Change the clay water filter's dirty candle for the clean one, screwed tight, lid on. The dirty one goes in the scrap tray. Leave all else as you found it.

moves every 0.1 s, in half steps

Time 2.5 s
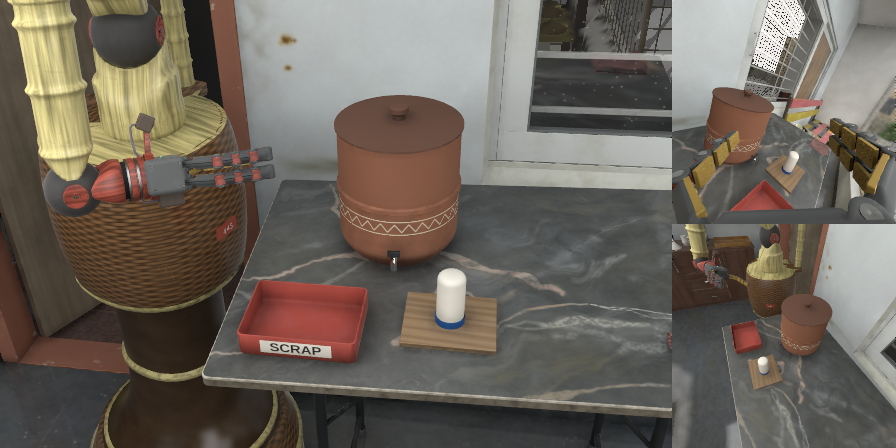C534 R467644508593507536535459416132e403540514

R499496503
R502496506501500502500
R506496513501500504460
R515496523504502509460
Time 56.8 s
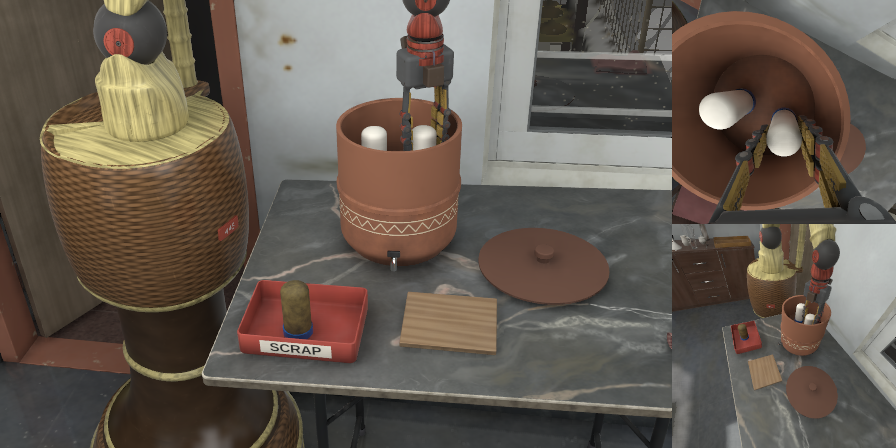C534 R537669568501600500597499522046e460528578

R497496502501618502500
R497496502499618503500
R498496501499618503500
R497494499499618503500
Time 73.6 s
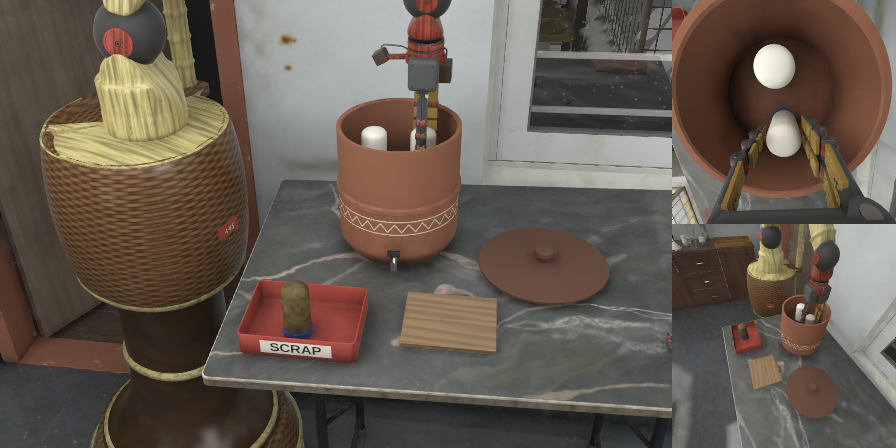C534 R537670568500600500518500598054e460530578

R497496499500494500460
R497496499500500500460
R497496499500502500490
R497496499500502500490
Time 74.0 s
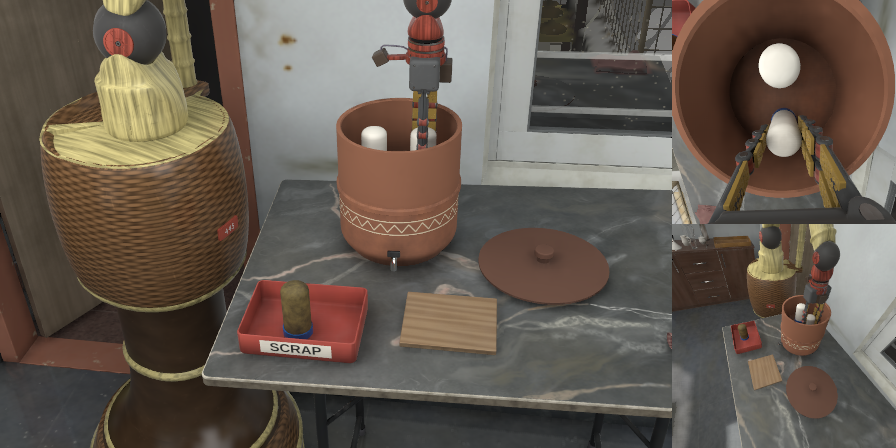C534 R537670568500600500515500599046e460530578

R497496499500500500490
hold
hold
R497496499500530500500
R497496499500562500500
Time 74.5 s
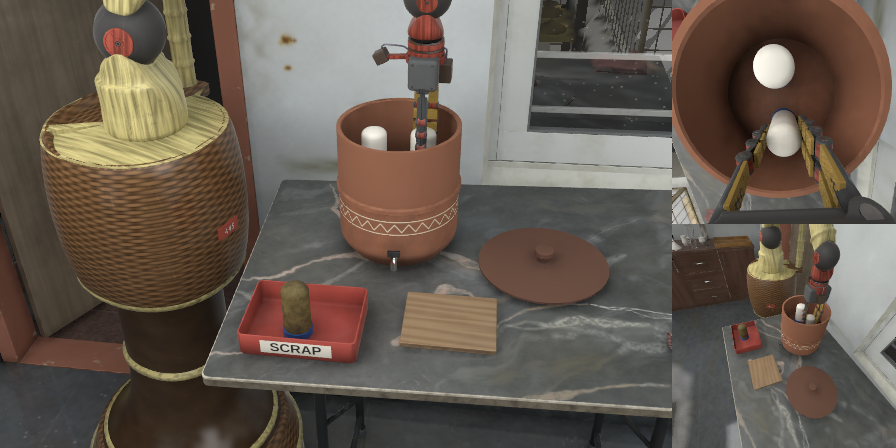C534 R537670568500600500528500596046e460530578

R497496499500578500500
R497496499500578500500
R497496499500578500500
R497496499500578500500
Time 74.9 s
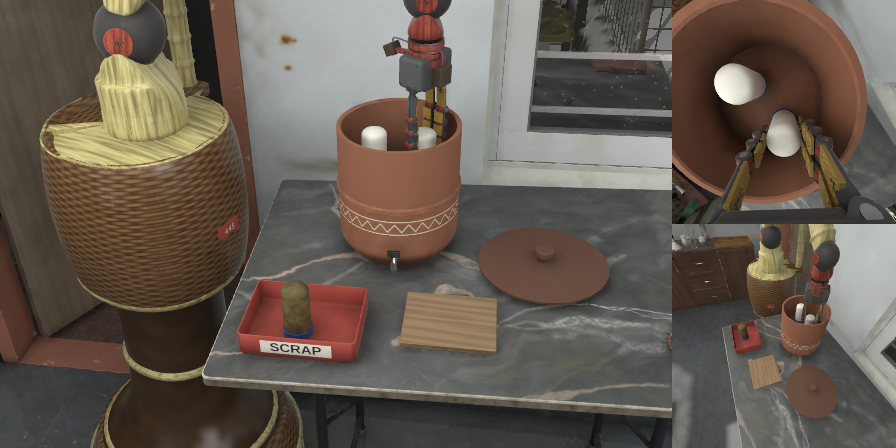C534 R537670569500600500575500567046e460530578

R497496499500576500500
R497496499500574500500
R496496498500558500500
R496496498498542501500
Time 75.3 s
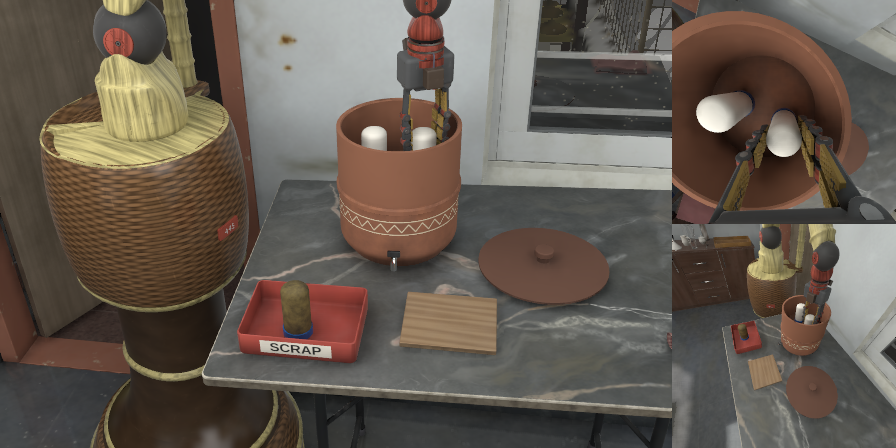C534 R537670569500600501596499527046e460530578

R496496498498532501500
R496496498498530501500
R496496498498528501500
R496496498498528501500
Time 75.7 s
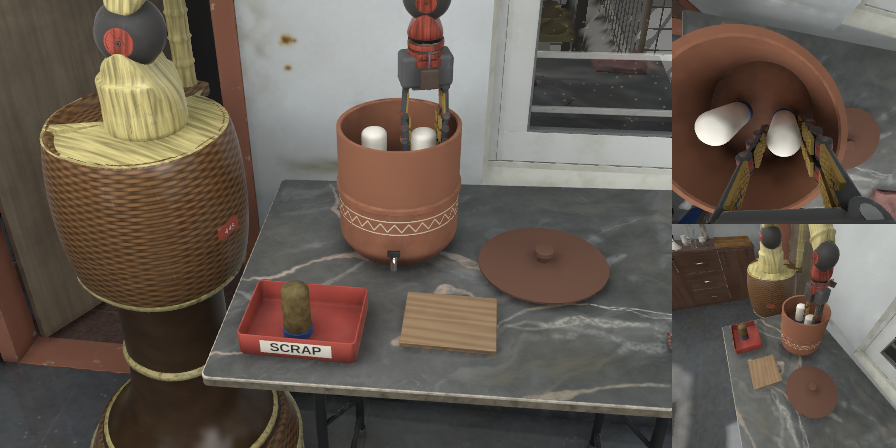C534 R537670569501600500600499506046e460530578

R496496498498530501500
R496496498498530501500
R496496498498530501500
R496496498498530501500
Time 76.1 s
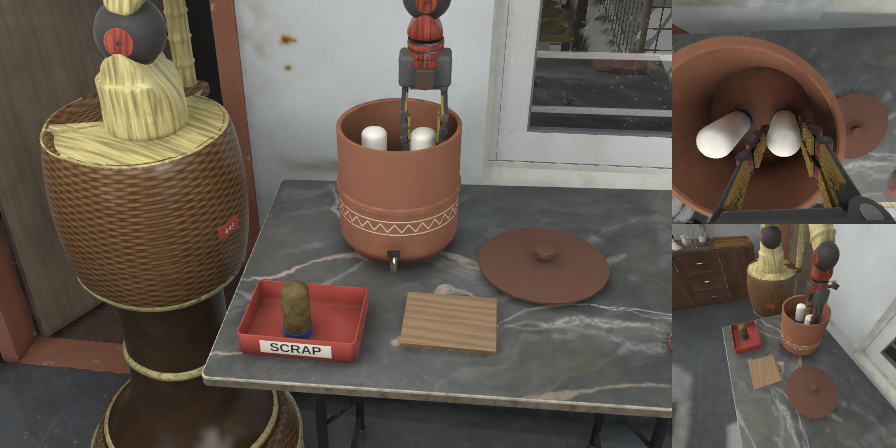C534 R537670569501600500599499488046e460530578

R496496498498524501500
R496496498500516500500
R496496498500512500500
R497496499500500500500
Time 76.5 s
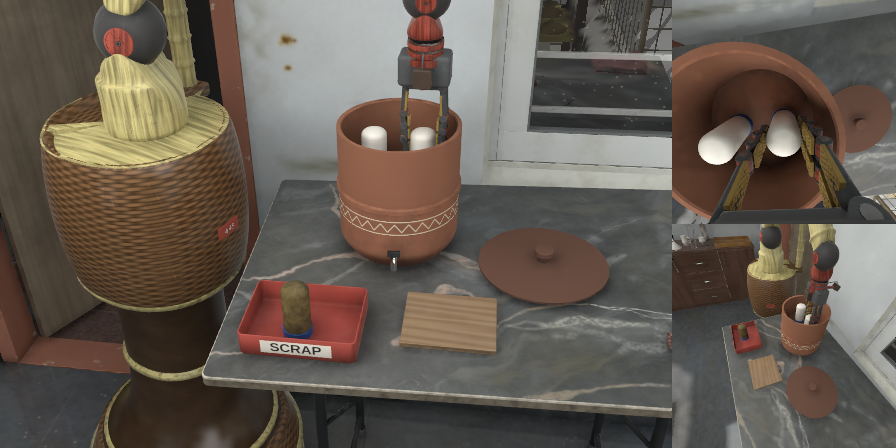C534 R537670568501600500597499477046e460529578

hold
hold
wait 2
R497496499500506500500
R497496499500512500514
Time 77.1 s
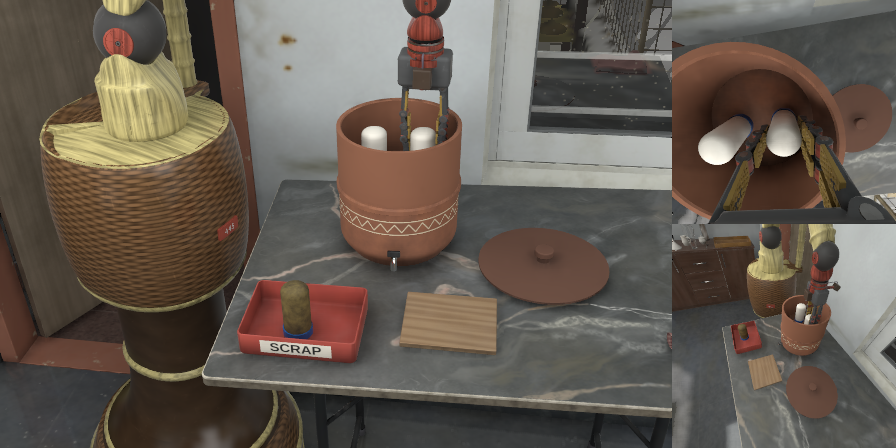C534 R537670568501600500597499477046e460530578

R497496499500512500500
hold
hold
hold
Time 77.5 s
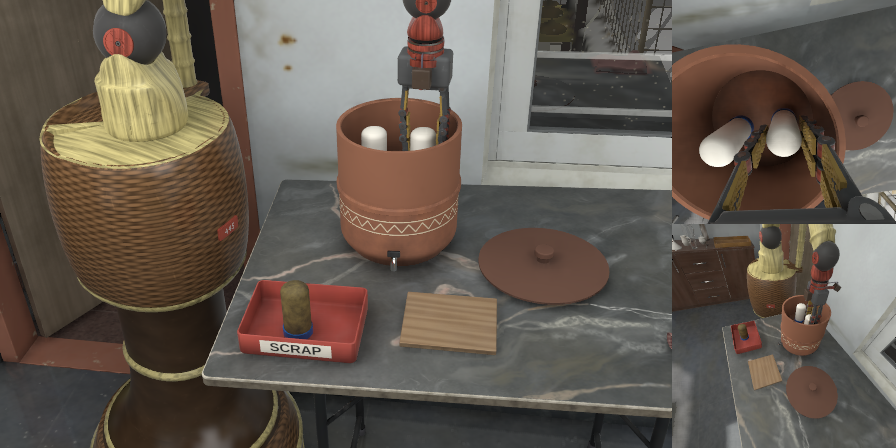C534 R537670569501600500596499473050e460530578

hold
hold
hold
hold
R497490499500494500500
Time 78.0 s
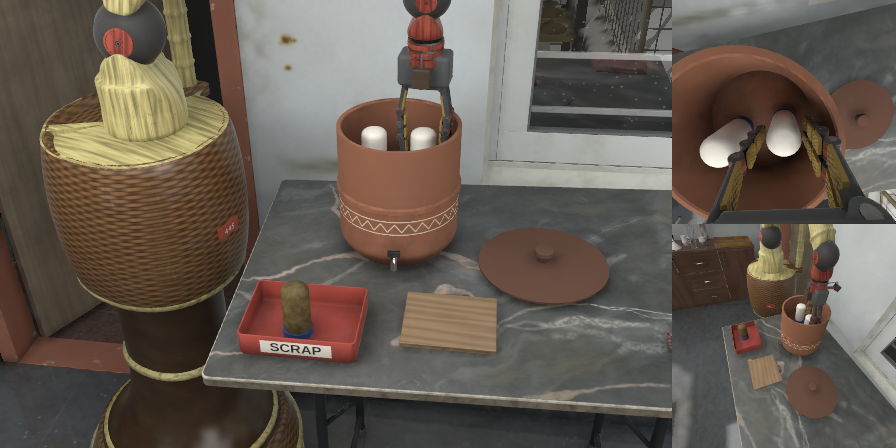C534 R537670569501600500596499472060e460530578

R497478499500488500500
R497460499500492500500
R499444498502502499500
R504424495503508498500
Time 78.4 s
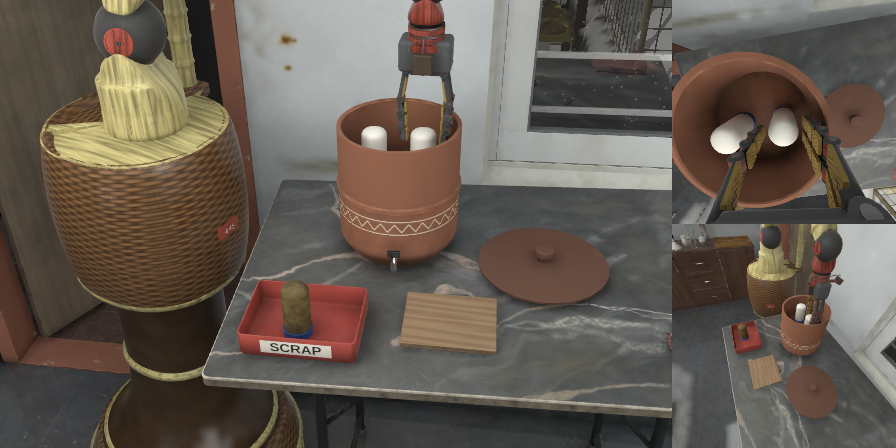C534 R537662568501600501597499475060e456527578

R509410492506510498500
R521406484512514497500
R531414475517516496496
R548432464518518495500
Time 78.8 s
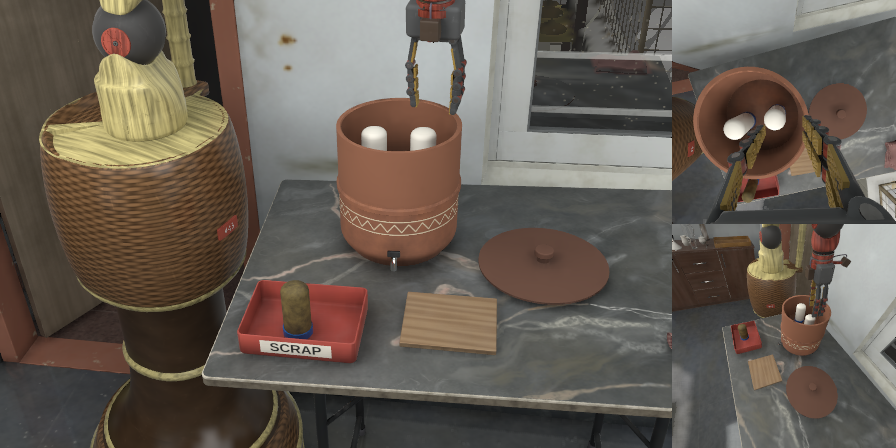C534 R541646566504600508594499467060e451522576

R563450454519520492500
R572480449519524492500
R572508446520526490500
R567538449517528486500
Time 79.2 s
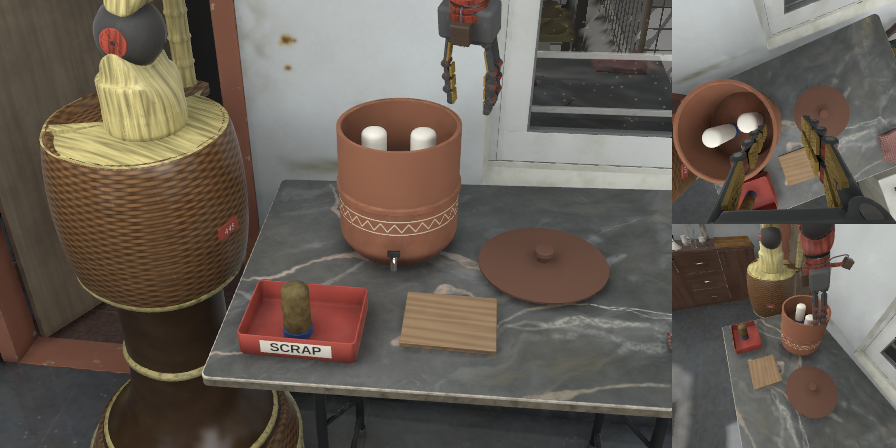C534 R557642554512597522587500451056e458526569

R559558455516526485500
R548578464516526485500
R541592468515524483500
R536602472514524481500
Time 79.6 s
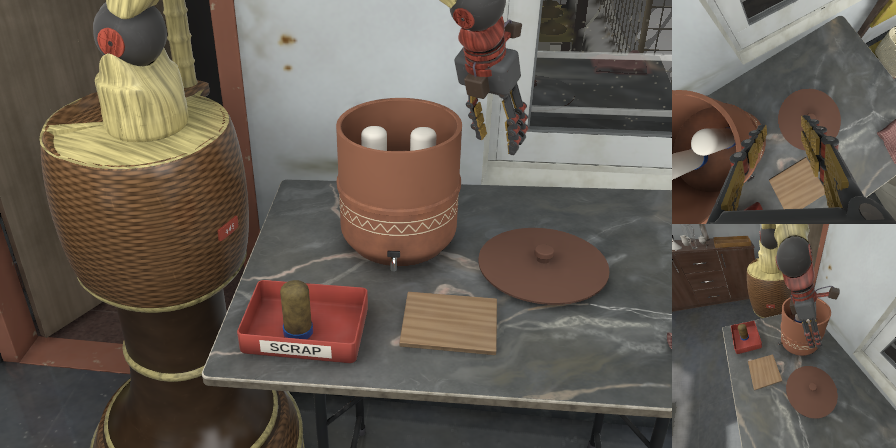C534 R568659547526592529577499436056e467536560

R536604472514524481500
R536604472515524483500
R535604470515524483500
R535602470515524483500
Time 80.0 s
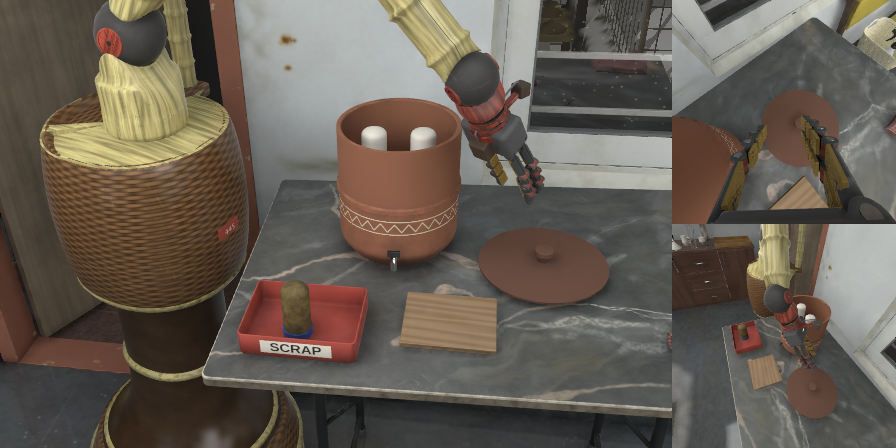C534 R576677542539586534567499426056e476549552

R532598472513524484500
R528586477510522486500
R521570481508518487500
R513546487506512491500
